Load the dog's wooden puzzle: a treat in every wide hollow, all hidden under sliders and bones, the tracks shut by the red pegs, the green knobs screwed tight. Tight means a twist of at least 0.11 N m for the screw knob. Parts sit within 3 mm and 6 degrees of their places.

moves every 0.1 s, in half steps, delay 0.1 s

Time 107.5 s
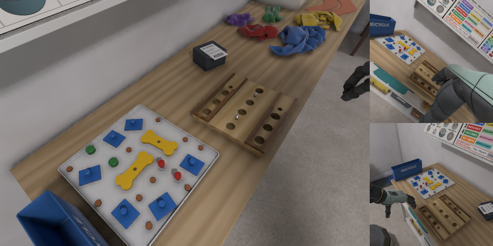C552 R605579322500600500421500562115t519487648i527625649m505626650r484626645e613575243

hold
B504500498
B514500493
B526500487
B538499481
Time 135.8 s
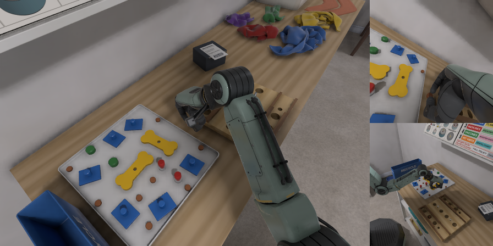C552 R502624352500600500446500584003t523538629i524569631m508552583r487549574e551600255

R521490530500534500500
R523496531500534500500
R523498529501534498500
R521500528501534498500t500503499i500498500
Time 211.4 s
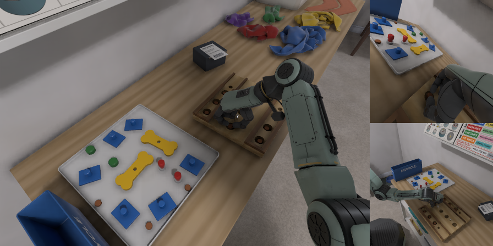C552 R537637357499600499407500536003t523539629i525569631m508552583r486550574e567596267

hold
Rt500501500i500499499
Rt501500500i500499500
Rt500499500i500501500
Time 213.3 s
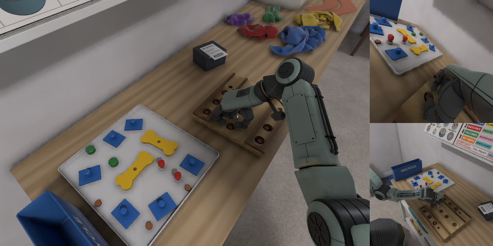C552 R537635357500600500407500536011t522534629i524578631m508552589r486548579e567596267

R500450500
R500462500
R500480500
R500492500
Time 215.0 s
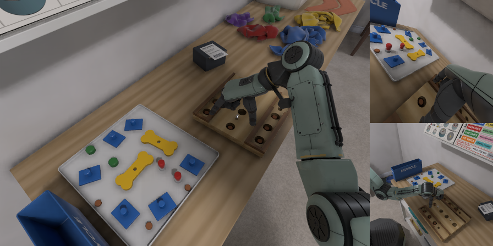C552 R537625357500600500407500536082t519487647i519625648m508552589r486548579e567595269

R481470487t500513502i500488502
R454468471t500515501i500486501
R427472454500498500500t500513500i500489500
R412480443t500511500i500489500
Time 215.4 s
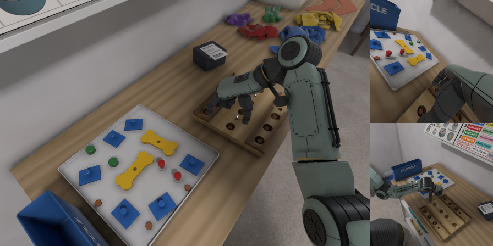C552 R530619353500600500407500536062t519501649i519611650m508552589r486548579e565595268

R406490440498498499500t500510500i500489500
R406498440498498499500t500511500i500489500
R408498442499498502500t500511500i500489500
R408500442499496502500t500510500i500489500
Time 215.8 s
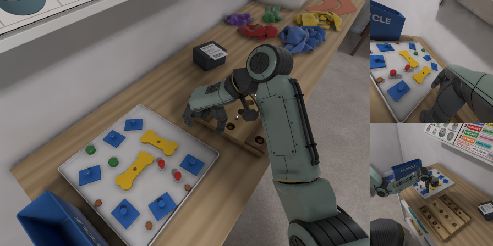C552 R509617340500600500406501535042t519514649i519597650m508552589r486548579e557599261

R406500440t500510500i500489500
R406500440t500509500i500489500
R406500440499498502500t500509500i501489500
R406500440t500509500i500495500
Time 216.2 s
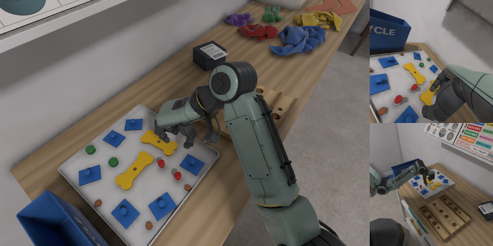C552 R488617327500600500406500533023t519525649i520584650m508552589r486548579e551601254

R408500440500496500500t500504500i500498500
R408498442i501496499m500500499r500500499
R406498442499498502500i500498500m500500501r500500501
R406502440499498502500t500503500i500498500
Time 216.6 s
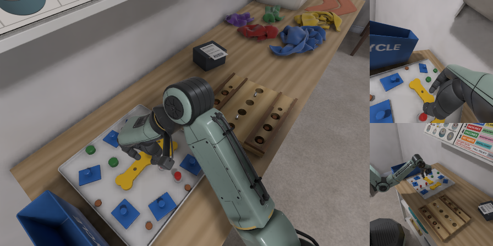C552 R468617314501600500405501531015t519531649i521579650m508552589r486548579e544601250

R406502440i500498500m500501500r500500499
R408504442499498502500t500501500i500499500m500501500r501500500
R411510445499496502500t500501500r501500500
R424520451t500501500r500500501
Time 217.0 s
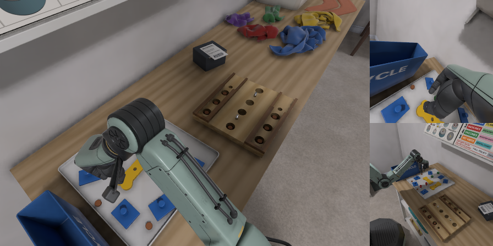C552 R447618301501600499404501530013t519533649i521577650m508553589r487548579e535600246

R440524461
R463524476
R482520489
R497512497
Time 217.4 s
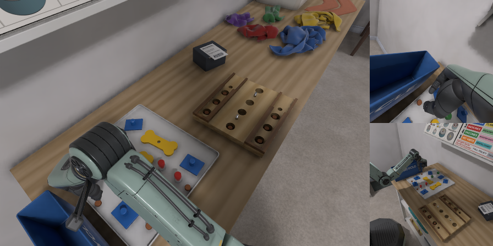C552 R435623294501600499404501529012t520534649i521578650m508553589r487548580e530598244

R500504500
hold
hold
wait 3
R500510500t500504500i500497500
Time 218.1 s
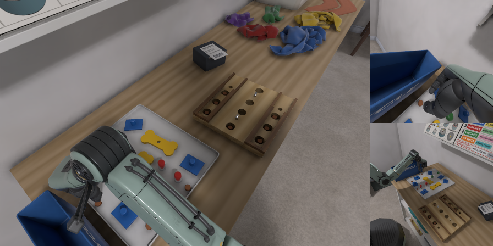C552 R435624294500600499404500529012t520534649i521578650m508553589r487548580e530599243

R500524500502500501500t500505500i500495500
R502538501t500505500
R502544501t500505500i501495500
R500540500t500502500i500498500
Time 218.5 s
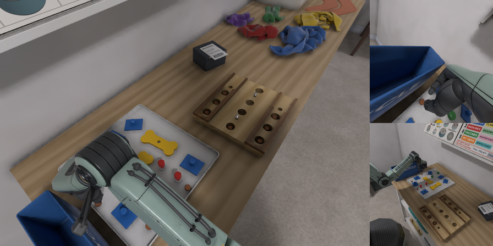C552 R435629294500600500404500529005t520538649i521574650m508553589r487548580e531600242

R500532500t500503499i501496499m500500498r500500498
R500522500t500502500i500499500m500499500r499500500
R500512500t500503499i500497499r500500499
R500504500t500499500i500501500m500500501r500500501
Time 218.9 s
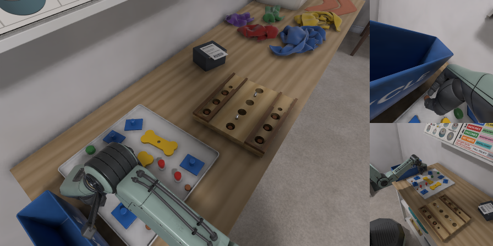C552 R435636294500600500404500529000t520542648i522570650m508553588r487548579e533600241

Rt500501500i500499500
Rt500502500i500498500m500500497r500500498
Rm500500496r500500496
Rt500503499
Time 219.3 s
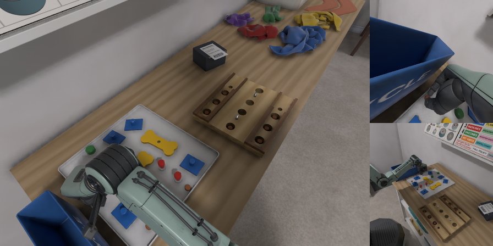C552 R435637294500600500404500529000t520543649i522569650m508553588r486549578e533601241

R505502503t500503499i500497499m500500497r500501497
R511502507i500498499
R519502513
R526502517i501497499m500500499
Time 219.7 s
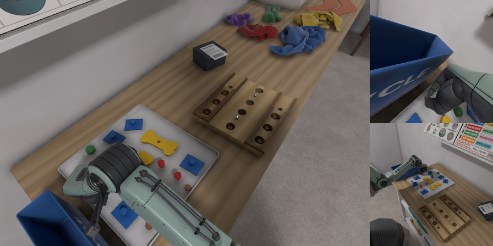C552 R437637295500600500404500529000t520543648i522569650m508553584r486549575e534601241

R523502516r500500499
R514502510m500500499
R507502506
hold
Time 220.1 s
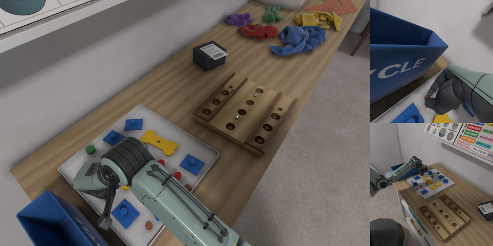C552 R441637298499600500404499529000t520543648i522569650m508553583r486549574e536601241

hold
hold
R500492500t500501500i500499500
R500482500t501500500i500501500
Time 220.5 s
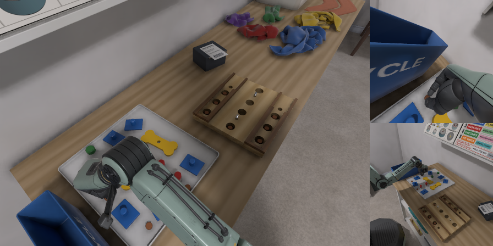C552 R441637298500600500404500529000t520543648i522569650m508553583r486549574e536601241

R500466500t500499500
R500454500t500494500i499506500m500500503r500499503
R500458500t499491500i498508500m500499504r500499504
R500474500m500499504r500499505
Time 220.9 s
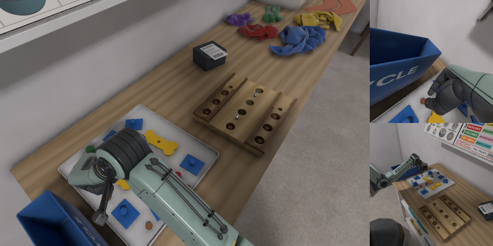C552 R441629298500600500404499529002t520541648i522572650m508552585r487549575e535601242

R498488499m500500503
Rm500501502r500500502
hold
Rm499500501
Ri500501501
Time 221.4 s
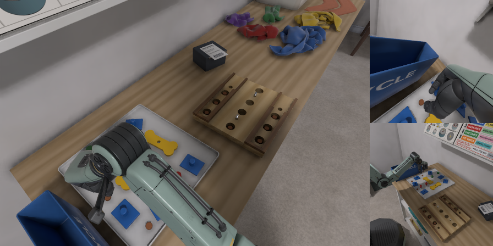C552 R441626298500600500404500529011t519535648i521577650m508552589r486548579e534600243

Rt500495502i499507502
Rt500481503i499522503
Rt500465502i499537500
Rt501461499i500539497
Rt500470496i500526495
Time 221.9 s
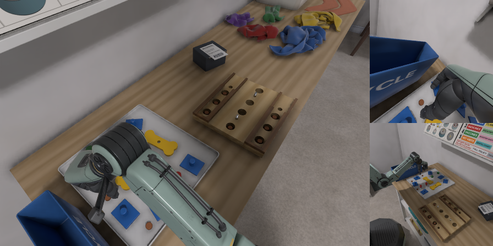C552 R441627298500600500404500529050t519510652i519606652m507552589r486548579e534600243

Rt500484496
Ri500504499
hold
hold
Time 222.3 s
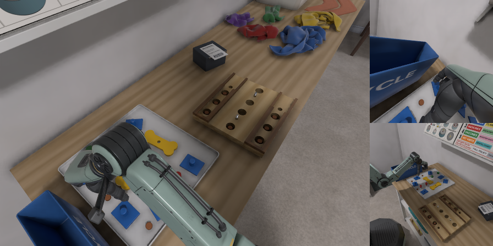C552 R441627298500600500404500529082t519488647i520626648m507552589r486548579e534600243

R501504502500492500500t500506501i500493502
R501510504500486500500t500510502i500490502
R499512504500490500500t500512501i500489501
R499510504t500512500i500491500
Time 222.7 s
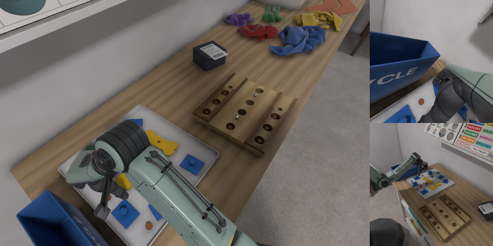C552 R441628298500600500403500523071t519494649i520617650m507552589r486548579e534600244

R500506500t500511500i500491500
Rt500510500i500490500
Rt500509497i500489497
Rt501510490i500489490
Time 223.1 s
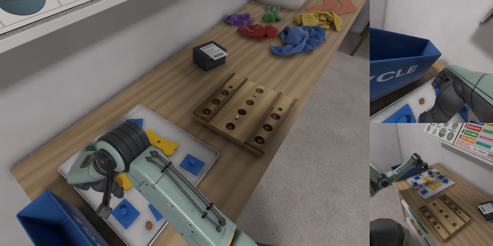C552 R441629298500600500403500522052t519508649i520605650m507552589r486548579e534600244

Rt502511484i501490486
Rt501508486i502491484
Rt501506489i502491490
Rt501506494i502491494
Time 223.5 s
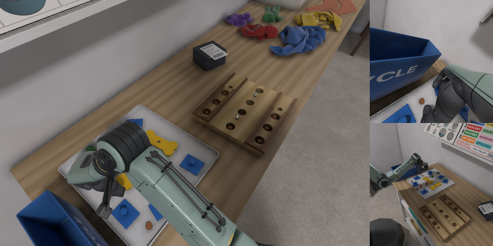C552 R441629298500600500403500522031t521521633i521590633m507552589r486548579e534600244

Rt501509497i501490499
Rt501510499i501494500
Rt500507500i500495500
R500504500t500504500i500497500
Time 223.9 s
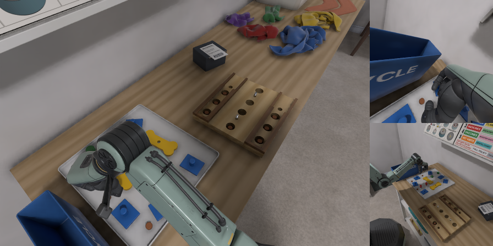C552 R441629298500600500403500522017t522530629i523581631m507552589r486548579e534600244

R502518501t500500499
R502534501t500501500
R502548501500498500500t500499500
R500552500t500500499i500497499m501500499r500500499
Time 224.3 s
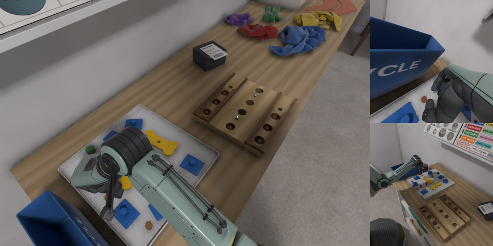C552 R441634298500600500402500522013t522533629i523578631m507552589r486548579e535600243

R500540500500500500500t500501500i500500499m500500501r500500501
R500524500t500502500
R502512501i500501500r500500501
hold
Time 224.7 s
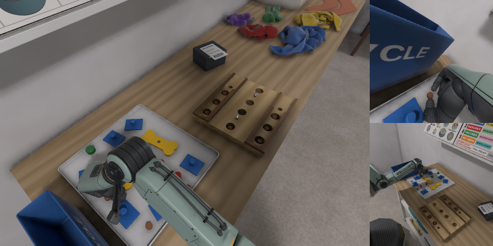C552 R441642299500600500402500522012t522534629i523578630m508552590r486548580e536601243

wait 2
Rt500503500i500497500
Rt500504500i500495500
Rt500504500
Rt500503500i501495500
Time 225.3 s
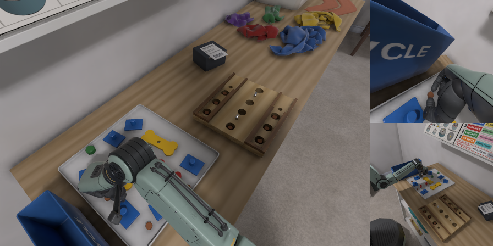C552 R441642299500600500402500522008t522537629i523576631m507552590r486548580e536601242

Ri501495500
Ri501495500
Rt500497500i500499500
Rt500500499i500499499m500500498r500500498
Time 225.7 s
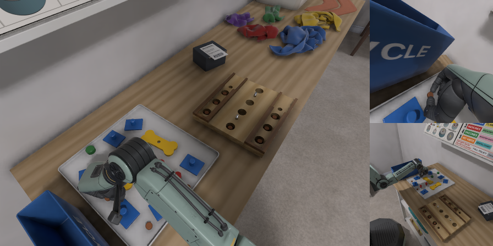C552 R441642299500600500402500522003t522539629i524571631m507552590r486548580e536601242

Rm501500496r500500496
Rt500503499i500497499
Rm500500496r500500497
Rm500500497r500501497
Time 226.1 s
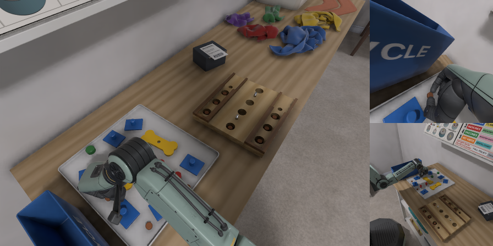C552 R441642299500600500402500522004t522538628i524570630m508552587r487548577e536601242

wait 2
Rm500500499
R500500500
hold
R500498500
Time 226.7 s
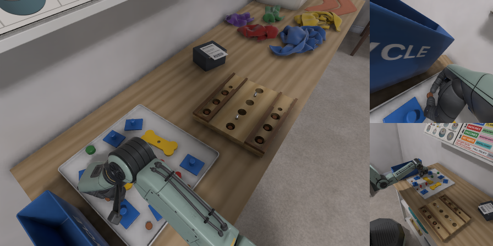C552 R441642299500600500402500522003t522539628i524569630m508552583r486549574e536601242

R500494500
R500484500
R498470499
R507450506
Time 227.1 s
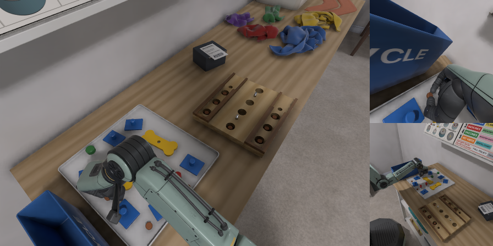C552 R441639299500600500402500522003t522539628i524569630m508552583r486549574e536601243

R521428516
R542426530
R564444546
R582466559498502499500
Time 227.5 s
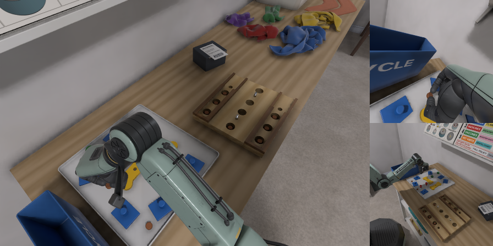C552 R448625303500600501402500522003t522539628i524569630m508552583r486549574e536600245

R589482563
R589492563499502498500
R589498563
R591500563501502498500
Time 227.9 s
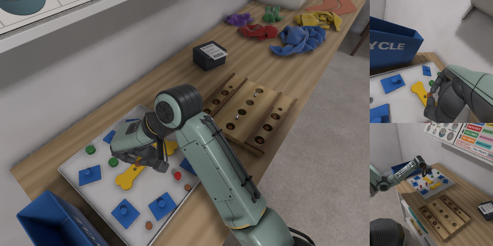C552 R467622316500600500403500523003t522539628i524569630m508552583r486549574e542600250

R590500565
R589500563
R587500562501502498500
R589500563
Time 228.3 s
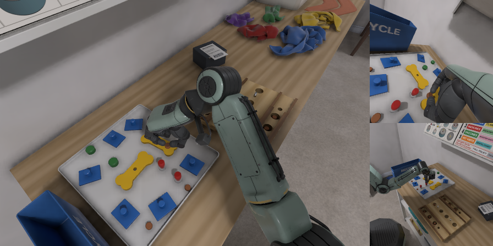C552 R487622330500600500403500524003t522539628i524569630m508552583r486549574e549600256

R589500563500502500500
R589500563
R589500561501502498500
R589498563
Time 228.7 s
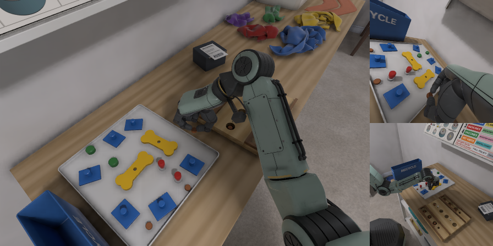C552 R507622344499600500403499525003t522539628i524569630m508552583r486549574e555597263

R589500563501502498500
R589500563
R589500563501502498500
R587502560501504498500
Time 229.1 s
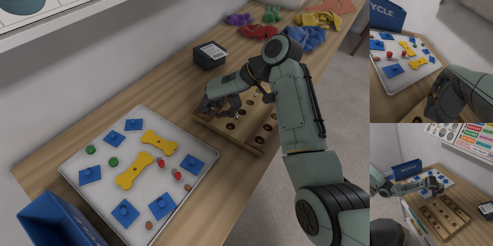C552 R527622358500600500403500526003t522539628i524569630m508552583r486549574e562593272

R585508560
R578514556
R566520547
R546522531
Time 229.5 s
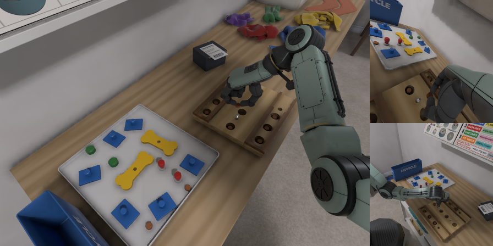C552 R545624370500600499404500528003t522539628i524569630m508552583r486549574e570585282

R524520517
R511514507
hold
hold
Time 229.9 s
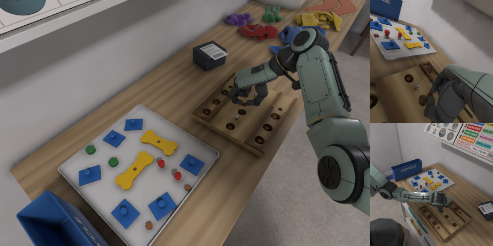C552 R550628374500600500404500528003t522539628i524569630m508552583r486549574e573582286

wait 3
R500500500
hold
hold
R500514500
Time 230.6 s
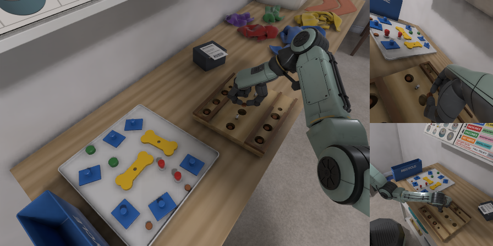C552 R550628374501600500404500528003t522539628i524569630m508552583r486549574e573582286

R501528498499502502500
R499534498
R500534500
R500526500
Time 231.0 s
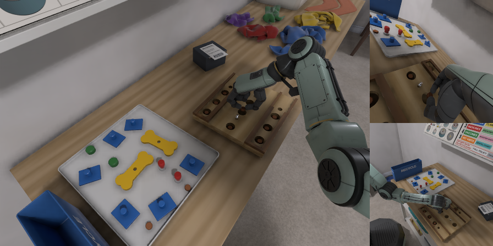C552 R550634374500600500404500529003t522539628i524569630m508552583r486549574e573583285

R500516500
hold
hold
hold
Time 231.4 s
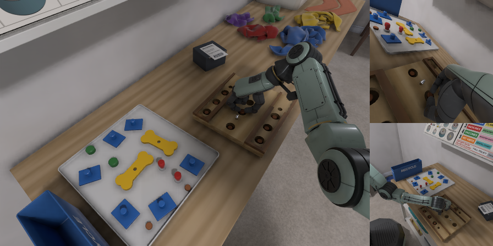C552 R550637374500600500404500529003t522539628i524569630m508552583r486549574e573583285

hold
Rt501500500i500499500
Rt500499500i500501500
hold
Rt500498500i500502500
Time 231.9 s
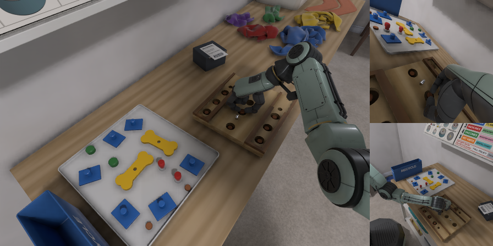C552 R550637374500600500404500529003t522538628i524569630m508552583r486549574e573583285

Rt500496500i499507500m500500503r500499503
Rt500495500i499508500m500499504r500499504
Rt500497500m500500505r500499505
Rm500501504
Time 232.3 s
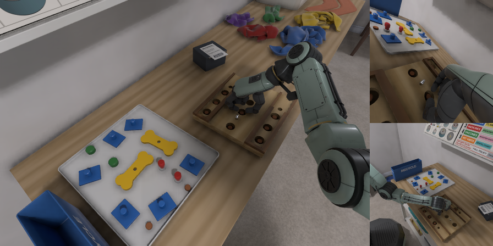C552 R550637374500600500404500529011t522534628i524577630m508552586r487548577e573583285

Rt500501500
hold
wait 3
R501494498
R501484498
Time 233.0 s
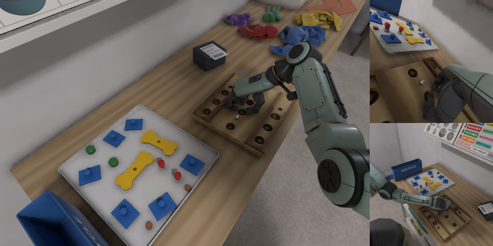C552 R550637374500600500404500529011t522535628i523578631m508553589r487548579e573583285

R500470500
R500452500
R500450500
R500462500
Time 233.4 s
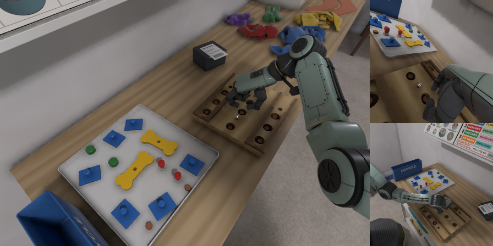C552 R550631374500600500404500529011t522535628i523578631m508553589r487548579e573583285

R500480500
R500492500
hold
hold
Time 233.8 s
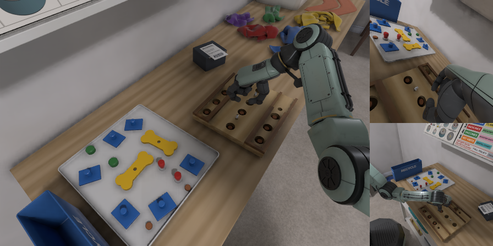C552 R550625374500600500404500529011t522535628i523578631m508553589r487548579e573582285

hold
Rt500497505i499505507m499500505
Rt500484516i500519517m499502524
Rt500468520i502535519m498526549
Rt500462515i505538511m500564553
Rt498470505i507527502m501563536
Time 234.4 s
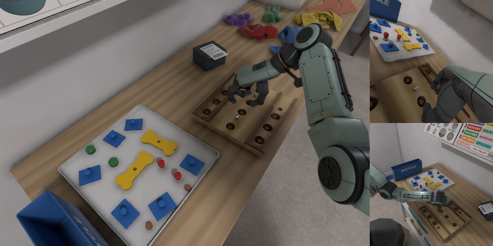C552 R550625374500600500404500529037t522520643i523598648m507555615r487548579e573582286

Rt498483499i506512498m502548512
Rt498492498m501521501
hold
hold
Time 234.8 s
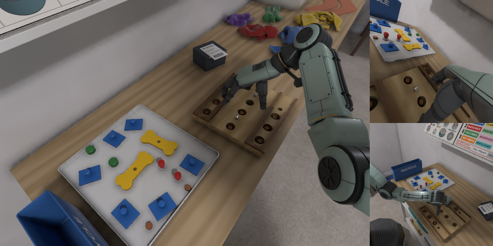C552 R550625374500600500404500529113t520489648i530622650m508622650r487548579e573582286

R493486496t500502500i501501499m500499499
R483472485t500506501i501498499m500495499
R462468465500498500500t500509501i500495499m500492500
R440472445500494500500t500510500i500493498m500490500
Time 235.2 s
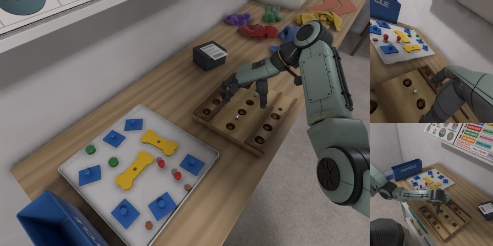C552 R548622372500600500404500529112t520490648i531619651m508623650r487548579e572583285

R425480431500492500500t499511500i500492499m500489500
R422490426498492499500t499511500i500491500m500489500
R421498425498490499500t499511500i500490500m501489500
R420500427498490501500t500511500i500489500m501489500
